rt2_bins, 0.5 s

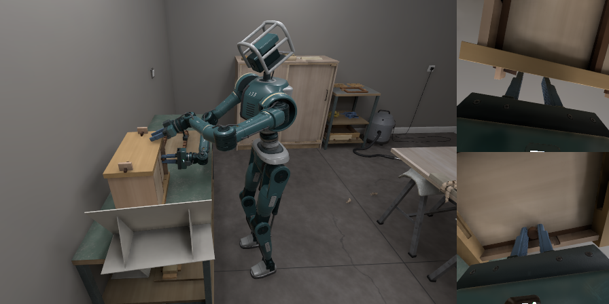R 593 20 149, 99 -13 3, -3 1 100, 20. L 625 59 304, 91 -11 -39, 12 99 0, 38. Base. Camera 518 1225 840, -20 -85 -49, -97 23 0

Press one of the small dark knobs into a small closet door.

0 125 128 128 128 128 128 180 128 128 130 128 128 128 166 128 128 128
